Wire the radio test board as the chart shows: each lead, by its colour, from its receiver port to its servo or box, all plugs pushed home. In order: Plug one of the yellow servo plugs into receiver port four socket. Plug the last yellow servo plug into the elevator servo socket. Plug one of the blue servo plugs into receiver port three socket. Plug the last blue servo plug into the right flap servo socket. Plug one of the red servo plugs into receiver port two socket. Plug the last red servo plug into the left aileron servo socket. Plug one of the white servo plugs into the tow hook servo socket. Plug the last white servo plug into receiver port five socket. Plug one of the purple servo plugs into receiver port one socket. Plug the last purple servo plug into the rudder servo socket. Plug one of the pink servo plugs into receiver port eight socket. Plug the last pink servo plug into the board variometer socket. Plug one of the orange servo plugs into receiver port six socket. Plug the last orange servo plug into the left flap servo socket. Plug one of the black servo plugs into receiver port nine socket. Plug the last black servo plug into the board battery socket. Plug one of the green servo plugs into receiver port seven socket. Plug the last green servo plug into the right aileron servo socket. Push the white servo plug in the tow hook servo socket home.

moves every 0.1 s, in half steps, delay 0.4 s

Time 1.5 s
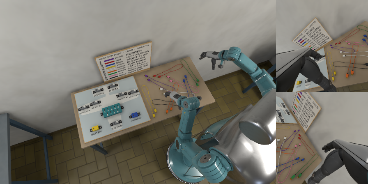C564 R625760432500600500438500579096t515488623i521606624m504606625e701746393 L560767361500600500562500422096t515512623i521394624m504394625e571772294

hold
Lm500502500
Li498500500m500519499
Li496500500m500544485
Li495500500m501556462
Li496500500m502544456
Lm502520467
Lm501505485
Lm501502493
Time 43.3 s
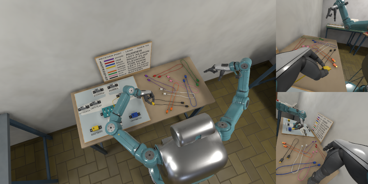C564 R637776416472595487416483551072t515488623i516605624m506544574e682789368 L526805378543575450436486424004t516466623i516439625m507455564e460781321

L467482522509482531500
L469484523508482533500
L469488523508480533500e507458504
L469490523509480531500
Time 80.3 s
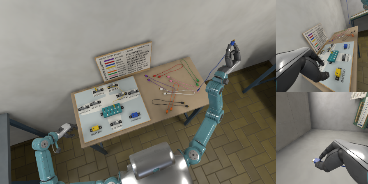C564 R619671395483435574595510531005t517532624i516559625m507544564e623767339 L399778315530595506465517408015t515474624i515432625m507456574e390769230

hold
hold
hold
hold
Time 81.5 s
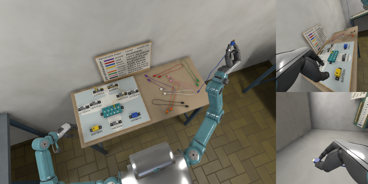C564 R619671395483435574595510531005t517532624i516559625m507544564e623767339 L399778315530595506465517408015t515474624i515432625m507456574e390769230

hold
hold
hold
hold
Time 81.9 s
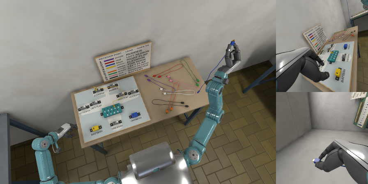C564 R619671395483435574595510531005t517532624i516559625m507544564e623767339 L399778315530595506465517408015t515474624i515432625m507456574e390769230

hold
hold
hold
hold
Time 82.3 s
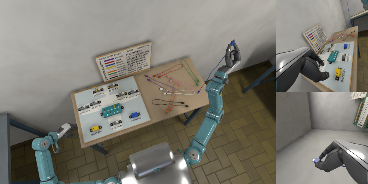C564 R619671395483435574595510531005t517532624i516559625m507544564e623767339 L399778315530595506465517408015t515474624i515432625m507456574e390769230

hold
hold
R479500503497496493500
R459500510492492486500
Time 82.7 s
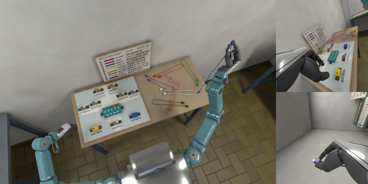C564 R619671395483435574595510531005t517532624i516559625m507544564e623767339 L399778315530595506465517408015t515474624i515432625m507456574e390769230

R449502510492492483500
R449502510490490482500
R450504512490490482500e497490501
R450504512492490483500e497490501
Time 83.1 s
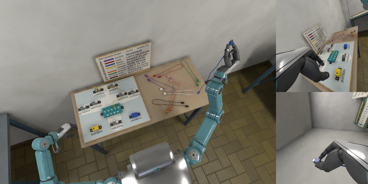C564 R614671396478438575594507533005t517532624i516559625m507544564e622767339 L399778315530595506465517408015t515474624i515432625m507456574e390769230

R450506512492490483500e497490501
R449508513490490482500e492496505
R450510512490490482500e490492505
R450512512490490482500e490492505
